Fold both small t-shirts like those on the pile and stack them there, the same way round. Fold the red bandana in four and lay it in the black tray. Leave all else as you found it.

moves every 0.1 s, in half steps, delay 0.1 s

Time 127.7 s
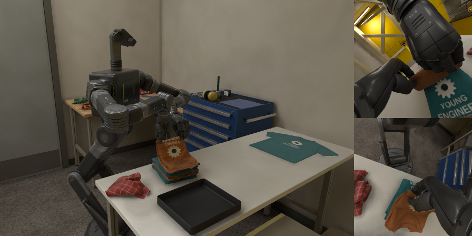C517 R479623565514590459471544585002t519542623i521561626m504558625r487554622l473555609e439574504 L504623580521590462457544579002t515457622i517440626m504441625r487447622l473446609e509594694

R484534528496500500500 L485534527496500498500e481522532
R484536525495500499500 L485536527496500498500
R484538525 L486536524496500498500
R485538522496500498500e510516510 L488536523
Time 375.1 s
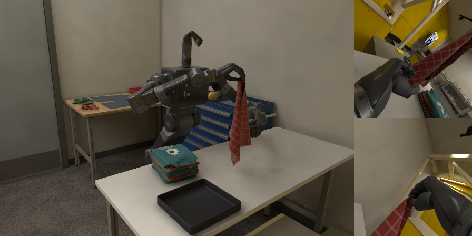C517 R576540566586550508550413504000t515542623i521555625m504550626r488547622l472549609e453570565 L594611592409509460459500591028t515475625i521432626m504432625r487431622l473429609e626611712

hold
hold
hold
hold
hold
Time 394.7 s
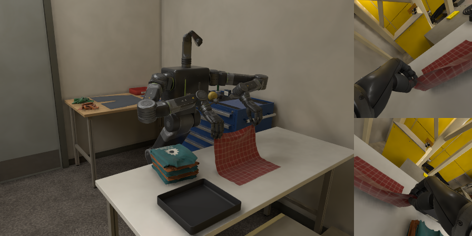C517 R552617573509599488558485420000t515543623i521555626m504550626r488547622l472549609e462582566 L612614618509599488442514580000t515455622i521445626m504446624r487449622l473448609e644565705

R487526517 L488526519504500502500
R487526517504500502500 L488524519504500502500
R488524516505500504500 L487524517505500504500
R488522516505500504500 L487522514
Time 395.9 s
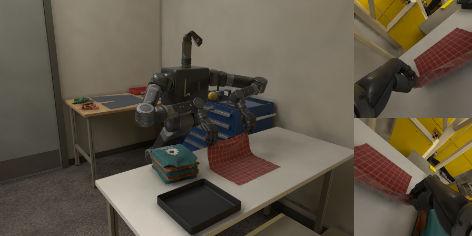C517 R547631581503600496558495419000t515543623i521555626m504550626r488547622l472549609e459588568 L606628626503600495441506581000t515455622i521445626m504446624r487449622l473448609e643571706

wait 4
R500498500
hold
hold
R500498500
hold
hold
hold
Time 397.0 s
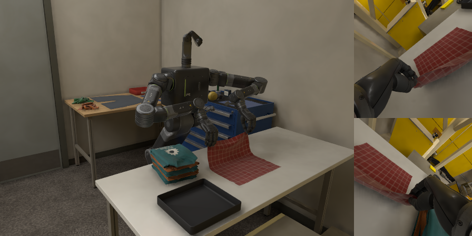C517 R547631581503600495558494419000t515543623i521555626m504550626r488547622l472549609e459588568 L606628626503600495441506581000t515455622i521445626m504446624r487449622l473448609e643571706

R505498493504500502500 L505500493504500502500
R510498485505500504500 L512500481506500503500
R515498478507500505500 L517498474507500505500
R517500477508500507500 L519498473508500507500
R518500476510500506500 L523500471508500507500
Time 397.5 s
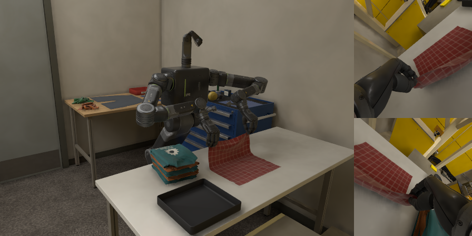C517 R549631578500600499559499419000t515543623i521555626m504550626r488547622l472549609e461587567 L608628622501600500441501581000t515455622i521445626m504446624r487449622l473448609e643570704

R520498475510498506500 L523500468508500507500
R518498471508500507500i500490496 L523500468509500508500
R520500470509500508500 L525502467511500507500e497486471
R523502471511500507500 L524504465511500507500e497490471
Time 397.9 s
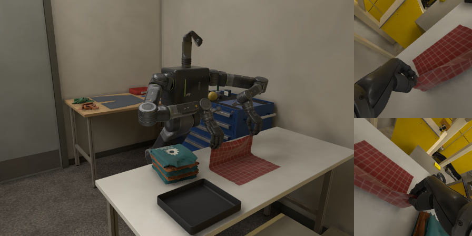C517 R553631573495600506559508419000t516543623i521555626m504550626r488547622l472549609e465585567 L613628616495600507441492581000t515455622i521445626m504446624r487449622l473448609e643568699

R523500468511500507500 L526504464511500507500e495494468
R522502466511500507500 L526506464512500509500e494498466
R522504466511500507500 L527508466511500507500
R523508468511500507500e531492498 L527512466509500508500
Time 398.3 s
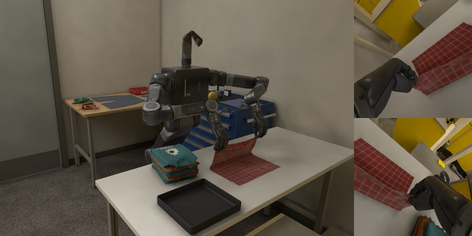C517 R557632566490598514558518420000t516543623i522555626m504550626r488547622l472549609e470584566 L618630609489598515442481580000t515455622i521445626m504446624r487449622l473448609e642567693

R525512467509500508500e534492499 L526516464508500507500
R524518465509500508500 L527522463508500507500
R524526465510500506500 L526526464510500506500
R524526465510500506500 L526528464511500507500
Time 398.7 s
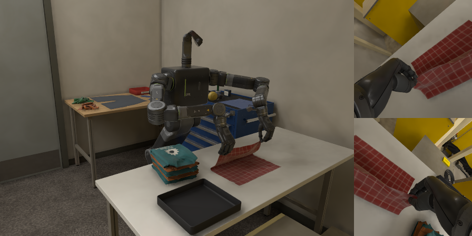C517 R562635560484596522557527422000t516543623i522555626m504550626r488547622l472549609e477584566 L624634602484596522444473578000t515455622i521445626m504446624r487449622l473448609e640569685

R522528466508500507500 L524528465511500507500
R523528468509500508500 L525530467508500507500
R522528469508500507500 L524530470508500507500
R521528472507500505500 L524530473507500505500
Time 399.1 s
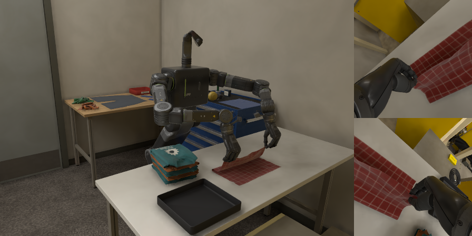C517 R567641553479593529555536425000t516543623i522555626m504550626r488547622l472549609e486585567 L629640595479593529445464576000t515455622i521445626m504446624r487449622l473448609e636572677

R519528473506500503500 L521528472506500503500
R518528476504500502500 L519530473504500502500
R517528477504500502500 L518530476504500502500
R515528478504500502500 L518530478
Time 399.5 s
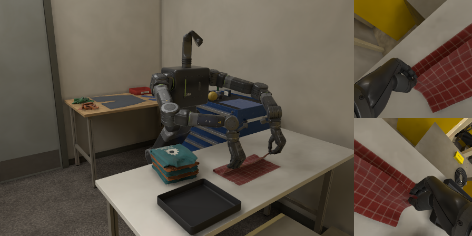C517 R571646548477592532554540426000t516543623i522555626m504550626r488547622l472549609e491586569 L632646590476591533447460574000t515455622i521445626m504446624r487449622l473448609e632575671

R514528480504502502500 L518530478503500501500
R512528481 L515530482503500501500
R512526484500500500500 L513526483
R508524486 L513524486
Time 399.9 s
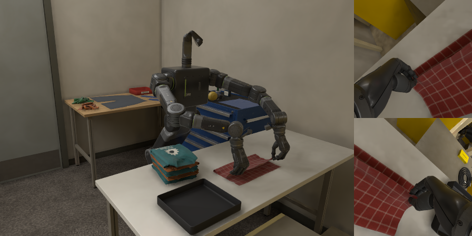C517 R574653543475590535553543427000t516543623i522555626m504550626r488547622l472549609e500588573 L637653585475590535447457573000t515455622i521445626m504446624r487449622l473448609e626579662

R507522489497500499500 L512524489496498498500
R506522490495500499500 L511522491
R505520493 L509520495496500498500
R502512496496500498500 L503512498
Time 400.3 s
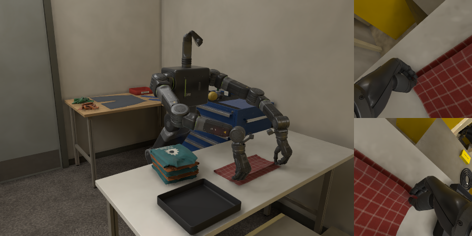C517 R576658541475591533553542426000t516543623i522555626m504550626r488547622l472549609e504589575 L639658583475591534446458573000t515455622i521445626m504446624r487449622l473448609e622582659

hold
L498496501499500498500
hold
hold
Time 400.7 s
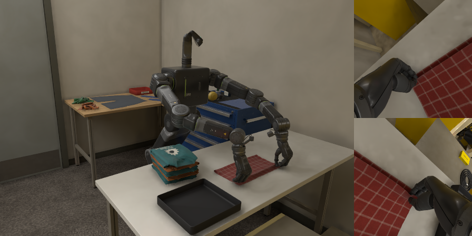C517 R577659540476592532554540426000t516543623i522555626m504550626r488547622l472549609e504590575 L640659582476591533446459574000t515455622i521445626m504446624r487449622l473448609e622583659

hold
hold
R498496504
hold
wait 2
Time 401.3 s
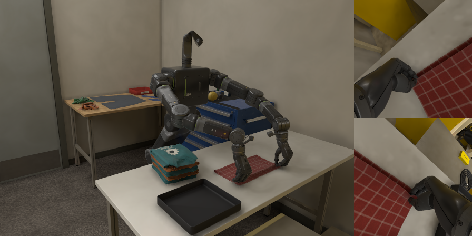C517 R576659540476592532554540426000t516543623i522555626m504550626r488547622l472549609e503590575 L640659582476591533446459574000t515455622i521445626m504446624r487449622l473448609e622583659

L499498503
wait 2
R500498500 L502498499
Rt501513495 L505500497
R500500500495500496500t500508497i499493497m500497497r500503500l500503501 L504500495495500496500t501495498i499507497m501501500r500499500l500498500
R499500498489500493500t499500500i499497499m500502499r500507500l499506501 L502498499488500491500t500503501i500501499m500498501r500495500l499494500
